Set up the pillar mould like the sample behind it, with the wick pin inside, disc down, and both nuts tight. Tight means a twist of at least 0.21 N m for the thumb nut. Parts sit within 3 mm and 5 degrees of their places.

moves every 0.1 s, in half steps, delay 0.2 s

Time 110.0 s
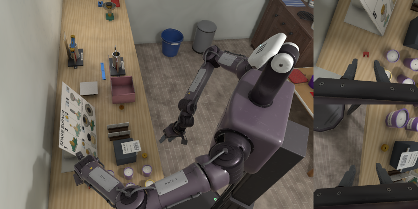C550 R533803436461592499419465454050e590698501 L442791373486596526589501546040e500686311

R445512471532416502500e420478448
R444512473532418502500e431484446
R445510476532420502500e449494451
R456508480525434502500e465500460
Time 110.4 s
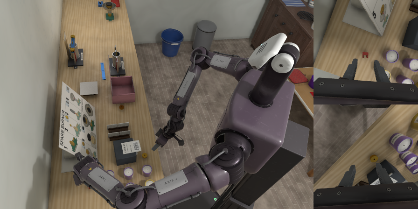C550 R521805430461592496465482408050e571694491 L442791373487596526589500546040e500686312

R472506484517454500500e484508476
R488502493508476501500e495510487
hold
R502498501
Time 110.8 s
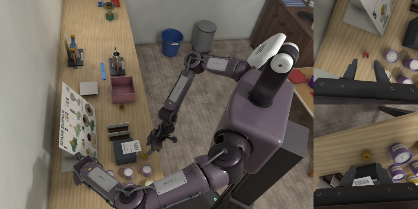C550 R512807426463593496506498400050e563694483 L442791373487596526589500546040e500686312

R502498501500500500500
hold
hold
hold
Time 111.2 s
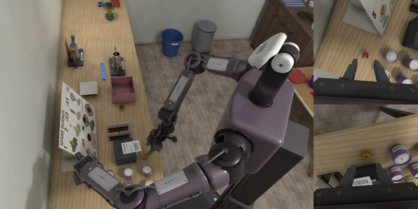C550 R511807425463593495509499400050e563694482 L442791373487596526589500546040e500686312

hold
R506498502 L506496502
R505498504 L506494502
hold
hold
